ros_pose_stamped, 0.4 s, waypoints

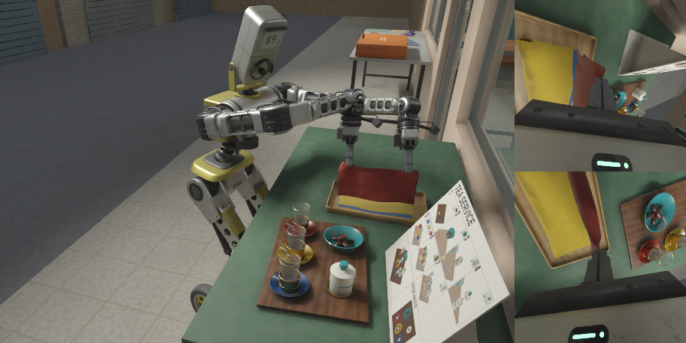R 487 -26 173, 17 -23 -96, 31 -91 28, 2. L 663 37 172, 30 -46 -83, 27 -80 54, 2. Base. Camera 961 -1188 755, -53 72 -45, 80 59 0
right_pose: {position: {x: 0.4867, y: -0.0261, z: 0.1729}, orientation: {x: 0.975, y: 0.169, z: 0.063, w: 0.131}}
right_gripper: {position: 0.0018}
left_pose: {position: {x: 0.6629, y: 0.0368, z: 0.1722}, orientation: {x: 0.941, y: 0.175, z: 0.109, w: 0.267}}
left_gripper: {position: 0.0018}
base: {forward: 0.0000, left: 0.0000, turn_left: 0.000}

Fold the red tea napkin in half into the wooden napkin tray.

right_pose: {position: {x: 0.4965, y: -0.0435, z: 0.1608}, orientation: {x: 0.976, y: 0.163, z: 0.057, w: 0.133}}
right_gripper: {position: 0.0010}
left_pose: {position: {x: 0.6730, y: 0.0194, z: 0.1596}, orientation: {x: 0.932, y: 0.178, z: 0.129, w: 0.287}}
left_gripper: {position: 0.0011}
